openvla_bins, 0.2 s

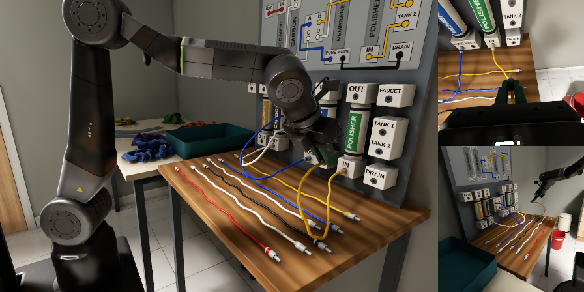R 245 29 568, 54 65 53, 51 24 -83, 12. Base. Camera 1171, -1 -96 -29

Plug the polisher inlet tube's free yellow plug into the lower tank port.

163 123 139 129 130 128 0 128 128 128
